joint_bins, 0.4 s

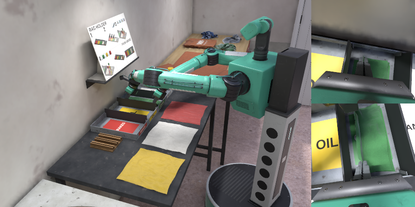R joints 92 -22 -104 60 -106 65 -116, 595 318 38, 41 20 -89, 43 -90 0, 3. L joints 102 43 -122 77 78 -56 67, 776 407 38, 42 20 -89, 44 -90 0, 3. Torso joints 552. Base. Camera -642 1429 922, 65 -59 -47, -69 -73 -3

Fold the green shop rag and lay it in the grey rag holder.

128 128 128 127 129 129 127 54 128 129 128 128 129 127 127 52 128 128 128 128
